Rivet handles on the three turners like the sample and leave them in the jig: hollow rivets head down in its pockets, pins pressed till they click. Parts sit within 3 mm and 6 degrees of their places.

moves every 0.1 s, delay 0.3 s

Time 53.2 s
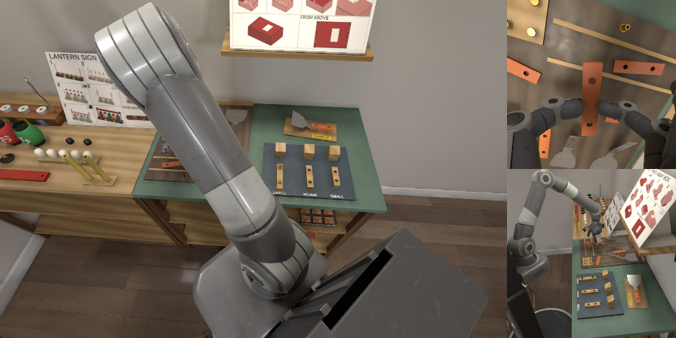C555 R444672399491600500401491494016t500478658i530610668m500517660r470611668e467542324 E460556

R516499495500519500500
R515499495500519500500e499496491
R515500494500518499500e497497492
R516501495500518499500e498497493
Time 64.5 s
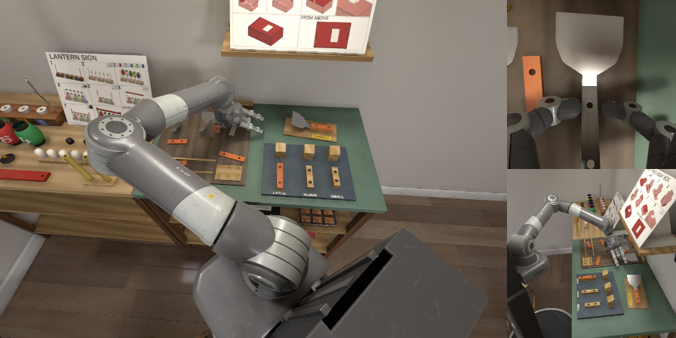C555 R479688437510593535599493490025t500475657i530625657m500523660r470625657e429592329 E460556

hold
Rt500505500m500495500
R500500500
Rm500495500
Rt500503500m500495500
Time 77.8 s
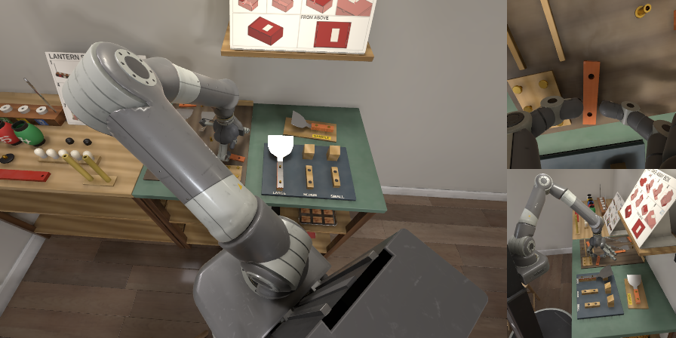C555 R477683397501600501532499595020t500477658i530622659m500520660r470623659e450554322 E460556

hold
R500506500
R500513500
R500514500
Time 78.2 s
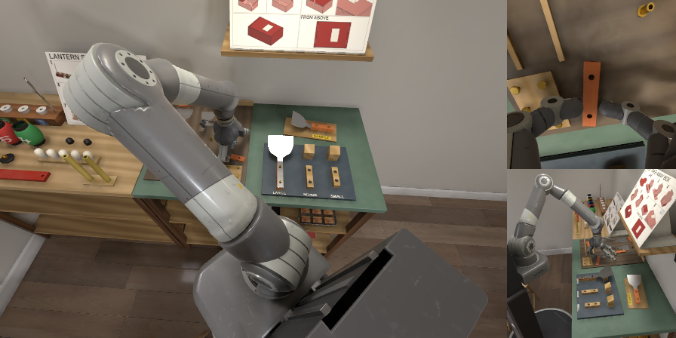C555 R477683397501600501532498595020t500477658i530624657m500520660r470623659e450554323 E460556

R501511500
R501506500
hold
R500500500
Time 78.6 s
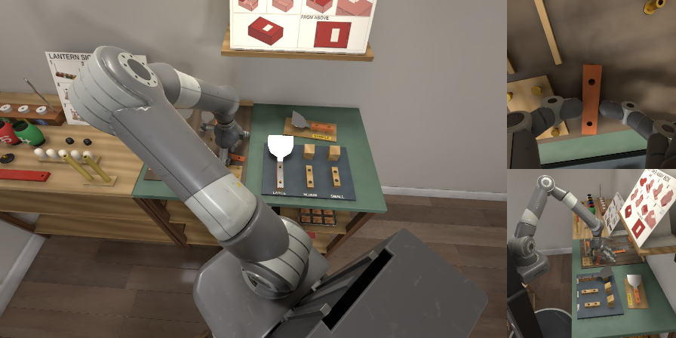C555 R477689397501600501532498595020t500477658i530625657m500520660r470623659e449556325 E460556

Rt500504500m500496500r500502498
Rt500505500
Rm500495500
Rt500500499i500499501m500498499r500502498
Rt500500498i500494505m500497498r500499500
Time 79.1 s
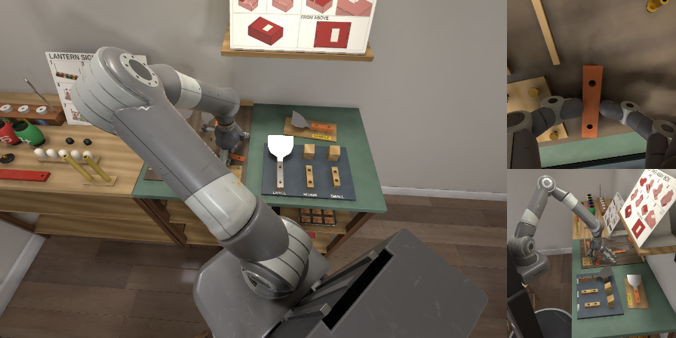C555 R477689397501600501532498595016t500479658i530625657m500519660r470622659e449557326 E460556

Ri500493506r500498502
Rt500502499i500492506m500497499r500498502
Ri500492506r500499501
hold
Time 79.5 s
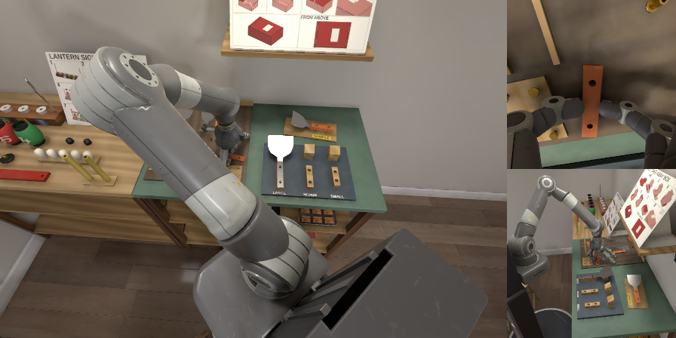C555 R477689397501600501532498595016t500479657i530619662m500518659r470618663e449557325 E460556

R500499500i500495503
R500493500
R500484500500503500500
R500473500500509500500
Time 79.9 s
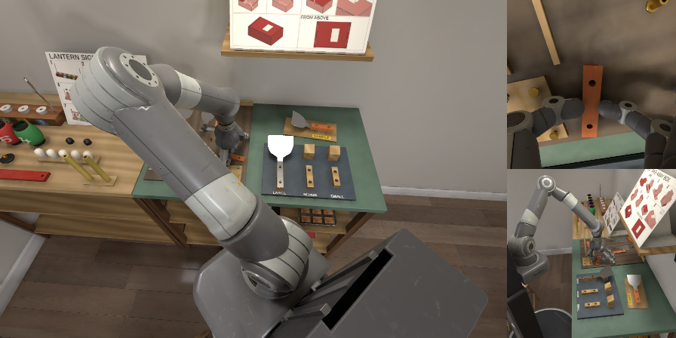C555 R477689397501600501532498595016t500479658i530611667m500518660r470617663e449557325 E460556

R500466500500515500500
R502467499501518500500e497492482
R506472497501518500500e496495484
R511479494500518500500
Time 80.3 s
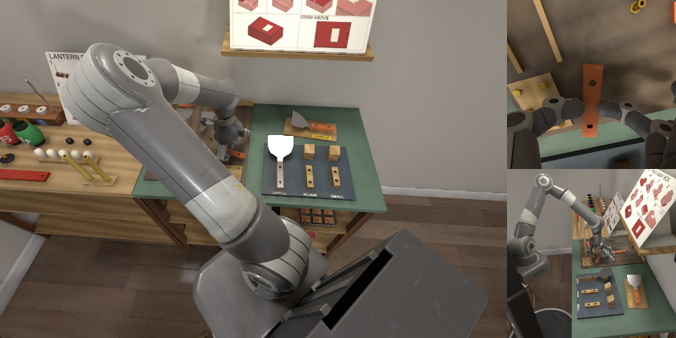C555 R477678397501600502544498590016t500479658i530610667m500518660r470617663e450552320 E460556

R518483492500519500500
R525488488500519499500
R531492485500518499500
R534496483499518499500
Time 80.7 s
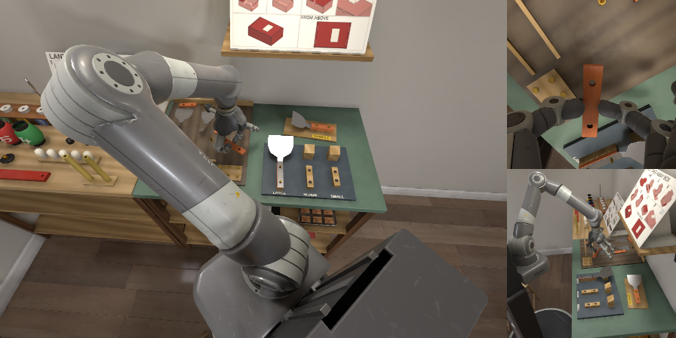C555 R482668395501600503568497573016t500479658i530610667m500518660r470617663e449550313 E460556

R536499483499518500500
R535501483500518499500
R535501483500519499500e498504504
R537501482500518499500e499504508
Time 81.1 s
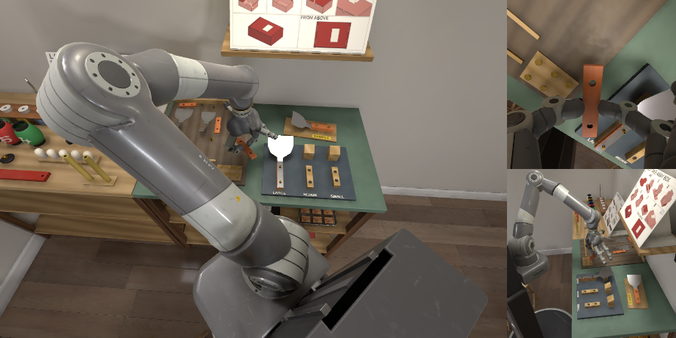C555 R496666388502600502586497551016t500479658i530611667m500518660r470617663e450548312 E460556

R538502482500517499500e502503511
R535505484500518499500
R527509487500518499500
R516513492499517499500
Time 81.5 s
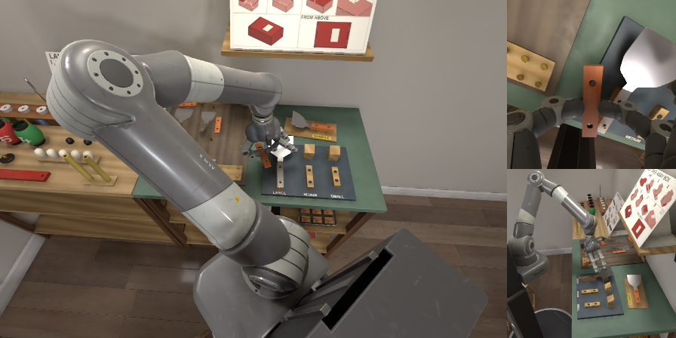C555 R512667380504600502597496526016t500479658i530611667m500518660r470617663e451549316 E460556

R507516497499516499500
R502517499500512499500
R500516499500507499500
R500509499500503500500
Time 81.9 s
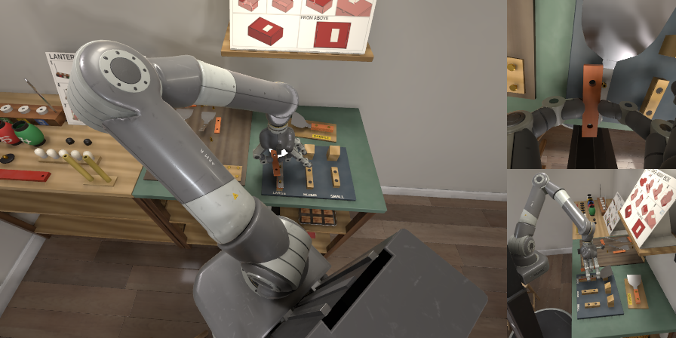C555 R521672376505600500600495499016t500479658i530611667m500518660r470617663e450554323 E460556

R500503500
hold
hold
hold
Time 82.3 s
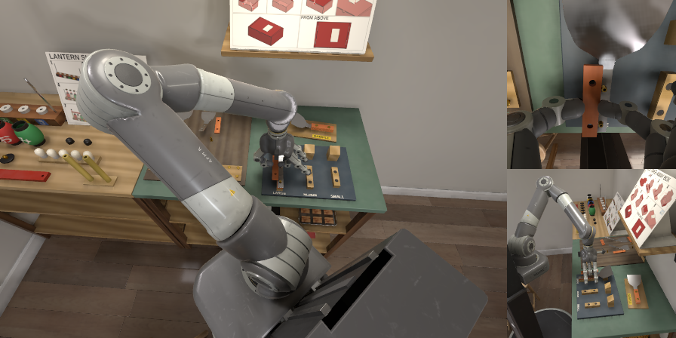C555 R521676376505600499600495492016t500479658i530611667m500518660r470617663e448557326 E460556

hold
R506501494
R511503488500499501500
R512505488
R509505491500500501500
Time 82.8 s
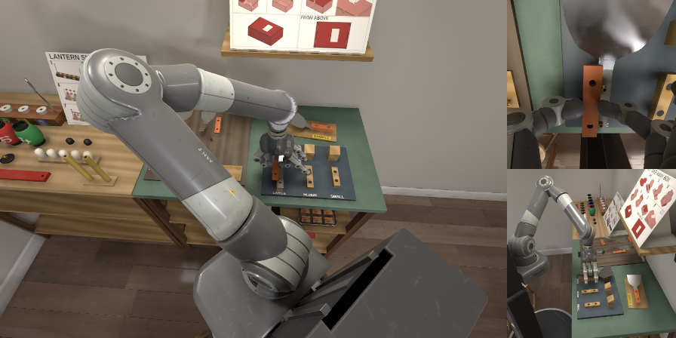C555 R522677374505600499600495493016t500479658i530611667m500518660r470617663e449557326 E460556

R504504496500500501500
R502504499
R500504500
R499503500
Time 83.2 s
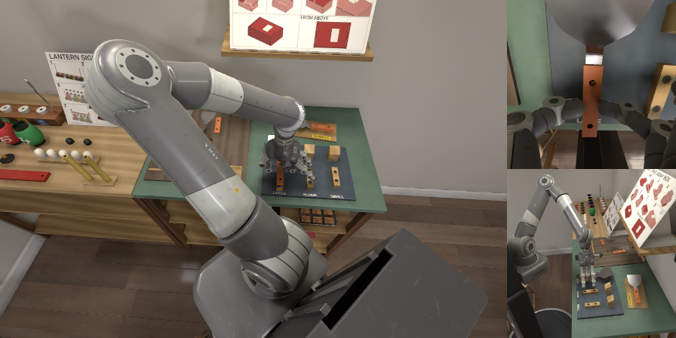C555 R525679371503600500600497493016t500479658i530611667m500518660r470617663e453555328 E460556

hold
hold
hold
R500503500
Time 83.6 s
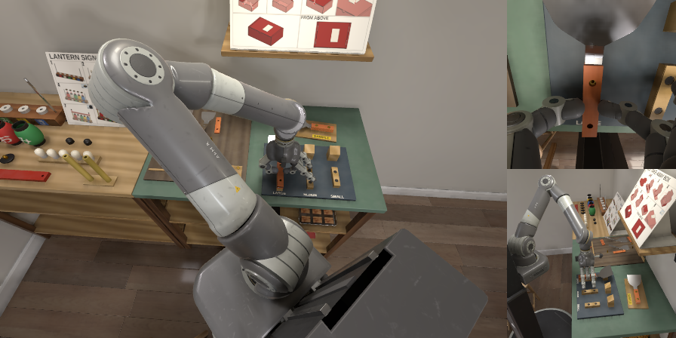C555 R525680371503600500600497493016t500479658i530611667m500518660r470617663e453556329 E460556

R500505500
hold
R500501500t500501500
Rm500499500
Rt500499500m500501500
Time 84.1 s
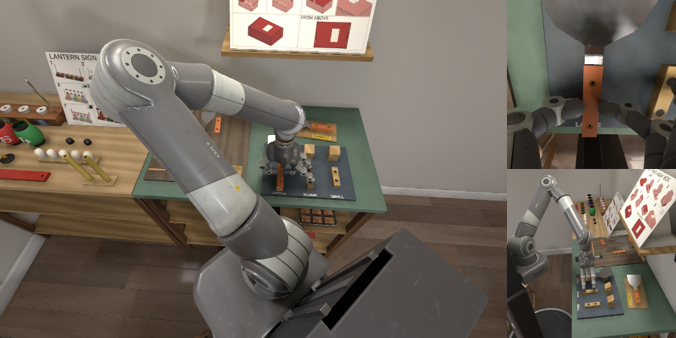C555 R525681371503600499600497493016t500479658i530611667m500518660r470617663e453556330 E460556

Rt500498500m500503500
Rt500496500m500504500
Ri500503498r500501499
Ri500508495m500502500r500504496
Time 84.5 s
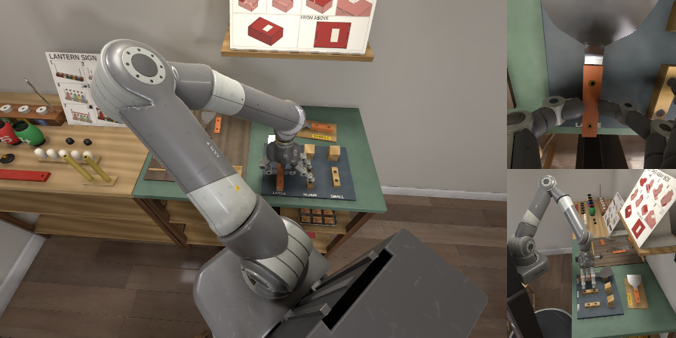C555 R525681371503600500600497493017t500479658i530611667m500519660r470617663e453556330 E460556

Ri500509494r500506495
Ri500509493r500505496
Ri500506495r500505496
Ri500505496r500504496
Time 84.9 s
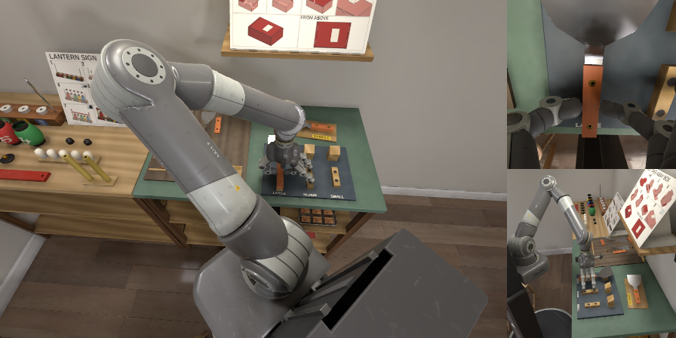C555 R525681371503600500600497493023t500476658i530617663m500522660r470617663e453556330 E460556

hold
Rr500503497
R500499499t500504500m500496500
R500493499t500505500m500495500
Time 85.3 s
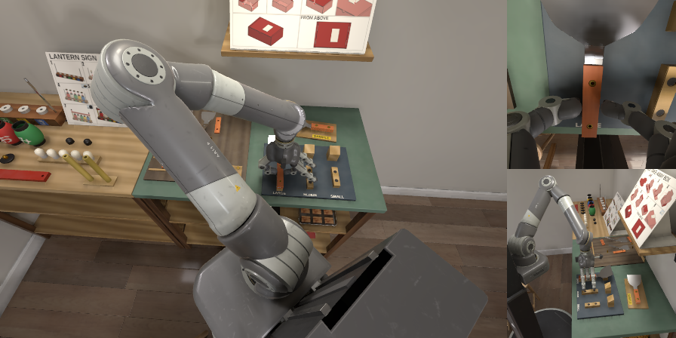C555 R525681371503600500600497493024t500475658i530624657m500522660r470621660e453556330 E460556

R499487500500499500500t500505500
R492486500500495500500t500501500i500499501m500498499r500502498
R483490500500490500500t500501500i500500499m500499500r500504497
R470494500500488501500t500500499i500499500m500498499r500503497
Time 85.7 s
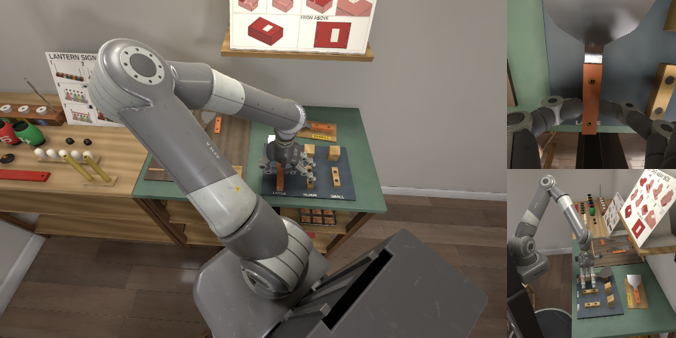C555 R525678371503600500600497494016t500479658i530625657m500518660r470621660e453555328 E460556

R459497500500488501500i500497503m500497499r500500499e484499470
R453500500500487500500i500503497m500499500r500502498e481502468
R450500501500486500500t500501501m500501501e486500468
R451500501500486501500t500501501e490499470
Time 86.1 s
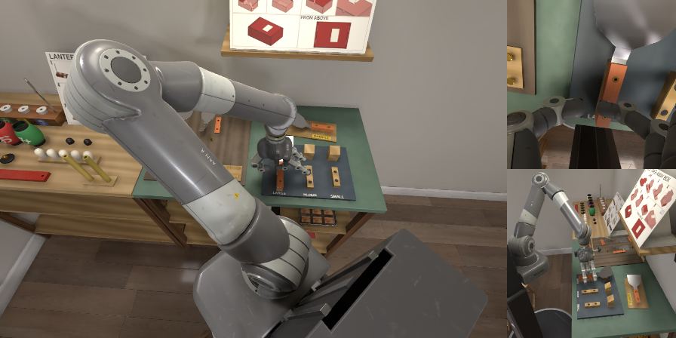C555 R513675371502600500599498510013t500480657i530620661m500516659r470622659e448552317 E460556

R454502500500486502500e492500475
R462506500499487502500e495500485
R474511500499488501500
R488513500500492501500
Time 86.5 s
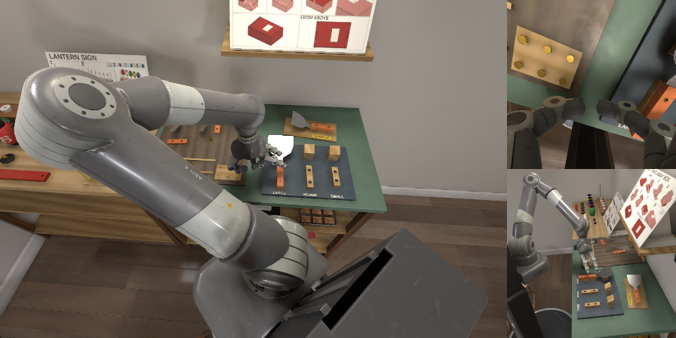C555 R489676371502600501594498534013t500481658i530624657m500517660r470625657e442552303 E460556

R497512500500496501500
R500507500
hold
R500500500
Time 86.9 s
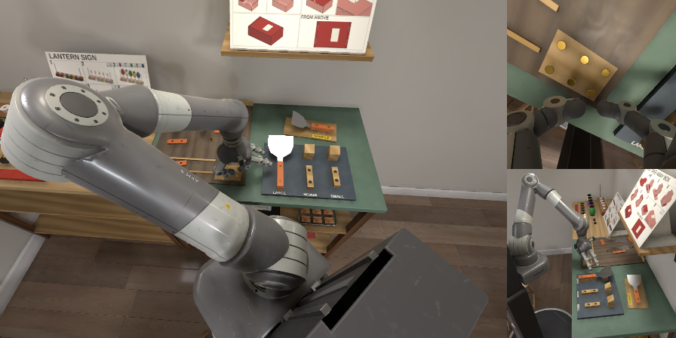C555 R484680371501600500590499544013t500481658i530624657m500517660r470625657e441553303 E460556

hold
R500501500
R500507500
R501512500
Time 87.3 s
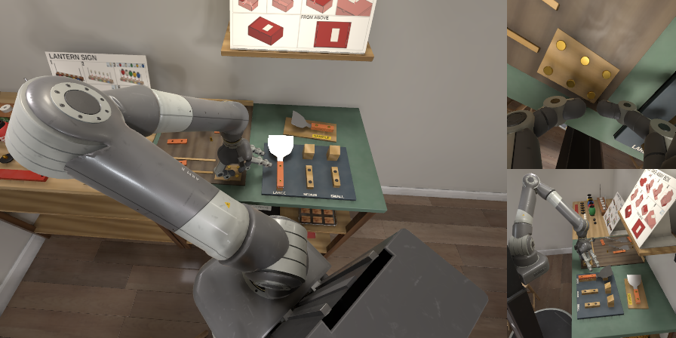C555 R484681371501600500590499544013t500481658i530624657m500517660r470625657e441553304 E460556

R501514500
R501511500
R500506500
R500502500
